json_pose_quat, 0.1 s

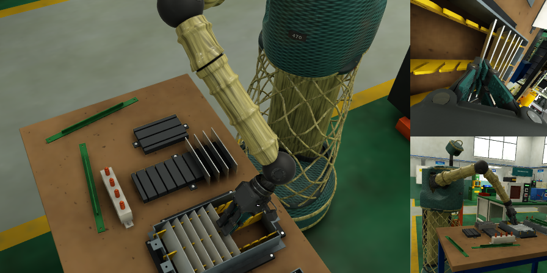R 811 51 58, 52 -37 -77, 62 -45 64, 2. Base. Camera 1397 290 1166, -58 -30 -76, -46 89 0
{"arm": {"position": [0.811, 0.051, 0.058], "rotation": [0.304, 0.836, 0.430, 0.157], "gripper": 0.002}, "base": [0.000, 0.000, 0.000]}

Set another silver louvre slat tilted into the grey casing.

{"arm": {"gripper": 0.017}}
